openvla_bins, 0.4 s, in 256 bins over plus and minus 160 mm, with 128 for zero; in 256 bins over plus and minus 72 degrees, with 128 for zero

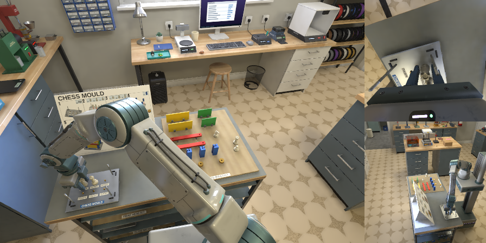R -416 260 756, 1 70 71, -3 -71 70, 31. Base. Camera 746, 0 -71 -71

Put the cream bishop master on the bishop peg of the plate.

134 104 104 128 128 128 72 128 128 128
